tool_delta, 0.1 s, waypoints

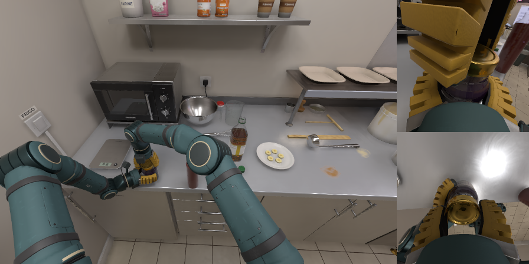R -236 600 474, 0 100 1, 100 0 4, 55. L -229 661 480, 80 14 59, 59 0 -80, 66. Camera 713, 0 65 76, 100 0 0

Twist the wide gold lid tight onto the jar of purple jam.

R500500504500499500481 L500500500500499501476
